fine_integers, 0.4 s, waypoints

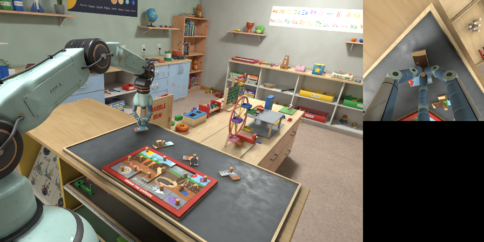R 188 -655 50, 0 0 -100, -94 -34 0, 6, tips 0 -12 146, 9 5 145, -9 5 145. Base. Camera -556 89 511, 53 -76 -39, -80 -60 8
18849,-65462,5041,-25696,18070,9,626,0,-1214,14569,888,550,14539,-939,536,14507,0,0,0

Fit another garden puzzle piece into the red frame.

16161,-64067,8285,-27057,15982,-15,0,0,-40,13969,-545,-343,13648,495,-275,13638,0,2,0
